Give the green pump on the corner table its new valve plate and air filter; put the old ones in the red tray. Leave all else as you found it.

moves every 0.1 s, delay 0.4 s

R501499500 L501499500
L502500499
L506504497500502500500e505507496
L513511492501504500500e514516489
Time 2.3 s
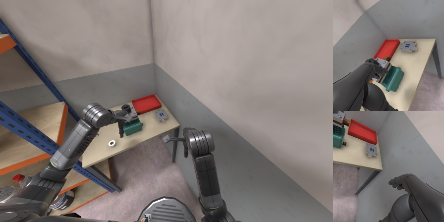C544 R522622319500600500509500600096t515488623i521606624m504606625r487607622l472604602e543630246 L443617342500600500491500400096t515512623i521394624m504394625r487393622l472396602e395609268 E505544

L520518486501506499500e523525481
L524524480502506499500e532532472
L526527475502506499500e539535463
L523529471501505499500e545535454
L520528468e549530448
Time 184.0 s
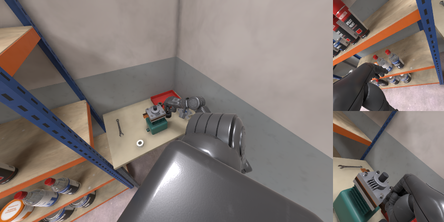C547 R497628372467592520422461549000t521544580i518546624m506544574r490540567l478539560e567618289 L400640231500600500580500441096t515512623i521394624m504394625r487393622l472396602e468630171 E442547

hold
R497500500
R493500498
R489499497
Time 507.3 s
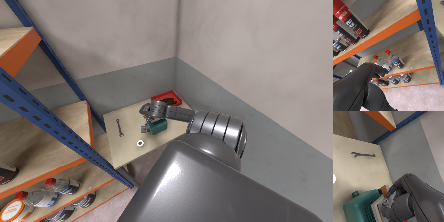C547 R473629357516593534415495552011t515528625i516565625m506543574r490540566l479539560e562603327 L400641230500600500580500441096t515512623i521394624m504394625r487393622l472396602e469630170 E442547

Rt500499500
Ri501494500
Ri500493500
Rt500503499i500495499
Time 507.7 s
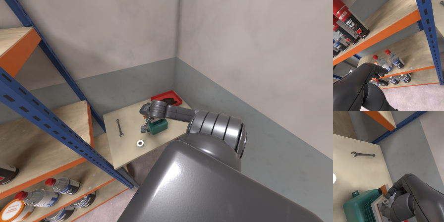C547 R473629357516593534415495552008t515529625i516561626m506543574r490540566l479539560e562603327 L400641230500600500580500441096t515512623i521394624m504394625r487393622l472396602e469630170 E442547

Rt501508498i501493497m500500499r500500499l500500499
Rt500511498i501493497m500500497r500500497l500500497
Ri501492497
Rt500508499m500500497r500500497
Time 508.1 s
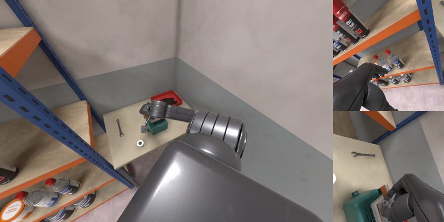C547 R473629357516593534415495552006t515528625i516555626m506543574r490540566l479539560e562603327 L400641230500600500580500441096t515512623i521394624m504394625r487393622l472396602e469630170 E442547

Rm500500497r500500497l501500498
Rm500500497l501501498
Rt501507498m500500497r500500497l501501498
Rm500500497r500500497l500500498
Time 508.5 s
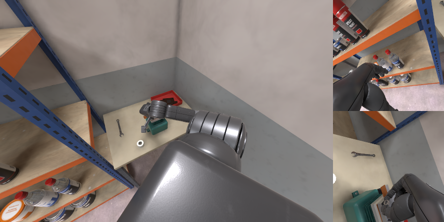C547 R473629357516593534415495552003t515531624i516555625m506543571r490540563l479539557e562603327 L400641230500600500580500441096t515512623i521394624m504394625r487393622l472396602e469630170 E442547

hold
R499499500m500501498r499501498l500501498
R499498500
R499497500
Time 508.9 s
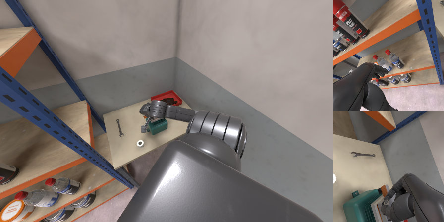C547 R473629357516593534415495552004t515531625i516555625m506544567r491540560l479540554e562603327 L400641230500600500580500441096t515512623i521394624m504394625r487393622l472396602e469630170 E442547

R498496500
Rm500500499r500501499
hold
hold
hold
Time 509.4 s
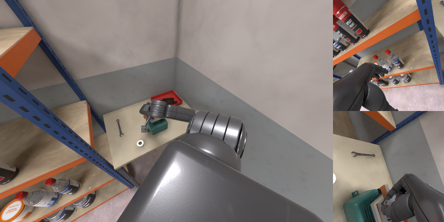C547 R473628357516593534415495552004t515531624i516554625m506545565r490541558l479541553e562603327 L400641230500600500580500441096t515512623i521394624m504394625r487393622l472396602e469630170 E442547

R499493499
R498488499500501500500
R489492498
R480503496498503502500
R475512494494506506500
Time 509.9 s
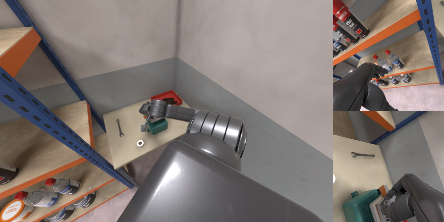C547 R473628357516593534415495552004t515531624i516554625m506545565r490542557l479541552e561603327 L400641230500600500580500441096t515512623i521394624m504394625r487393622l472396602e469630170 E442547

R475516495491510510500
R475518495489512513500
R473520494489513514500
R470522493489513514500
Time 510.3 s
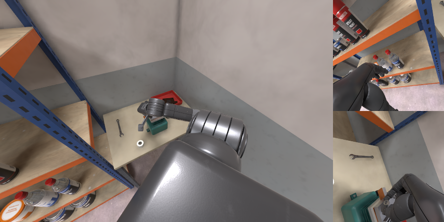C547 R468627356515594532416495555004t515531624i516554625m506545565r490542557l479541552e555607328 L400641230500600500580500441096t515512623i521394624m504394625r487393622l472396602e469630170 E442547

R467525492489513513500
R467526493489512513500
R467526493489512513500
R470525493489513513500
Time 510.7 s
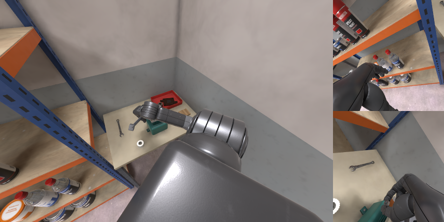C547 R457635353501599515429490570004t515531624i516554625m506545565r490542557l479541552e547616320 L400641230500600500580500441096t515512623i521394624m504394625r487393622l472396602e469630170 E442547

R472524494489513513500
R476524495489513514500
R480524496490512513500
R483528497493509509500e491507482
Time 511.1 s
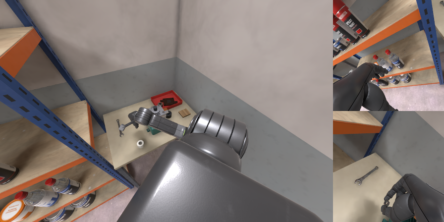C547 R445645350487599502442491581004t515531624i516554625m506545565r490542557l479541552e538624310 L400641230500600500580500441096t515512623i521394624m504394625r487393622l472396602e469630170 E442547

R486532499496505505500
R496536502
R506536505
R509530505
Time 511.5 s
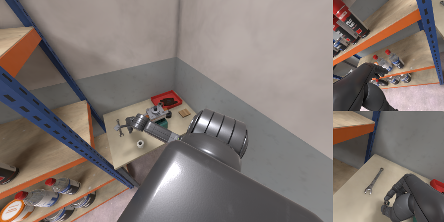C547 R436654348470595492458494590004t515531624i516554625m506545565r490542557l479541552e532628301 L400641231500600500580500441096t515512623i521394624m504394625r487393622l472396602e469630170 E442547

R506521503
R502511501
hold
R499500500
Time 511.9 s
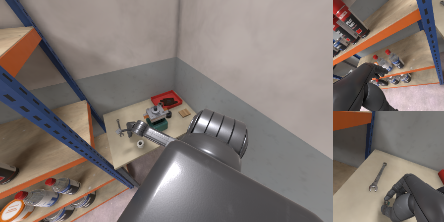C547 R435668349467594490460496592004t515531624i516554625m506545565r490542557l479541552e533628298 L400641231500600500580500441096t515512623i521394624m504394625r487393622l472396602e469630170 E442547

hold
Rt502508498i501494498r500501500
hold
hold
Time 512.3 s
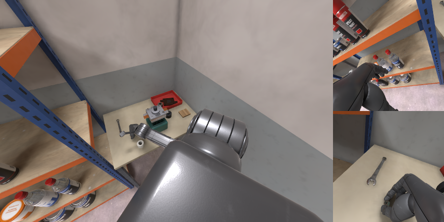C547 R436672349467594490460495592004t515531624i516554625m506545565r490542557l479541552e533628298 L400641231500600500580500441096t515512623i521394624m504394625r487393622l472396602e469630170 E442547

R500499500
hold
hold
hold
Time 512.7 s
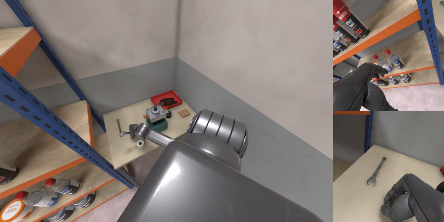C547 R436672349467594490460495592004t516531624i516555626m506545565r490542557l479541552e533629298 L400641231500600500580500441096t515512623i521394624m504394625r487393622l472396602e469630170 E442547

hold
R499501500
R499502500
R499503500
R499503500
R499500500
hold
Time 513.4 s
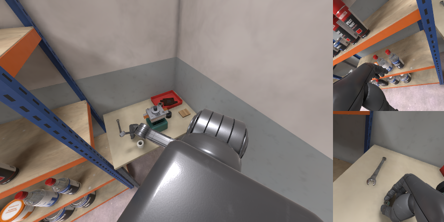C547 R436672349467594490460495592004t516531624i516555626m506545565r490542557l479541552e533629298 L400641231500600500580500441096t515512623i521394624m504394625r487393622l472396602e469630170 E442547

hold
hold
Rt500507498
hold
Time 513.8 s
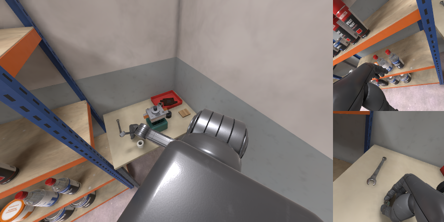C547 R436672349467594490460495592004t516531624i516555626m506545565r490542557l479541552e533629298 L400641231500600500580500441096t515512623i521394624m504394625r487393622l472396602e469630170 E442547

Rt500505499i501495499
Rt500501500i500499500
Rt500499500i500501500
Rt500498500
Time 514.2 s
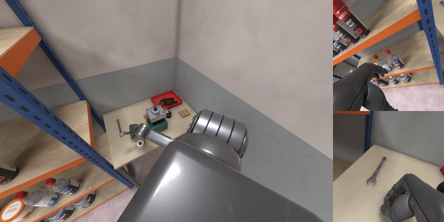C547 R436672349467594490460495592004t516531624i516555626m506545565r490542557l479541552e533629298 L400641231500600500580500441096t515512623i521394624m504394625r487393622l472396602e469630170 E442547

R500500500t500498500i500501499
Rt500497500i500502499
Rt500493500i499509499m500500502r500499502l500499501
Rt499492500i499510500r500498503l500498503
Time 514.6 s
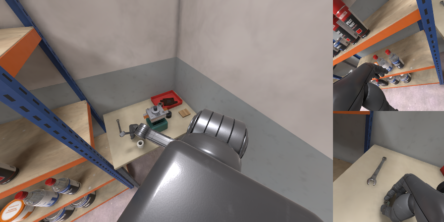C547 R436672349467594490460495592005t516530624i516557626m506545564r490542557l479541552e533629298 L400641231500600500580500441096t515512623i521394624m504394625r487393622l472396602e469630170 E442547

Rt499493500m500497505r500498504l501497503
Rt499495500m500498505r500498504l500499505
R499499500m500500503
R499494500t499497500m500500502r500500502
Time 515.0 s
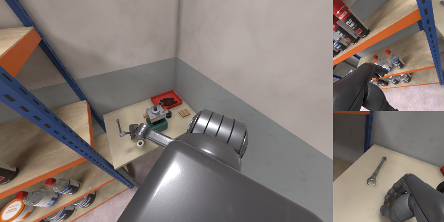C547 R436672349467594490460495592012t516527624i516561625m507545565r490542558l479541553e533629298 L400641231500600500580500441096t515512623i521394624m504394625r487393622l472396602e469630170 E442547

R499489500t499498500i500499500m500500502r500500502l500500502
R499484500t500503500m500500502r500500502
R500484500t500505500m500500502r500500502
R499489500t500506500m500500502
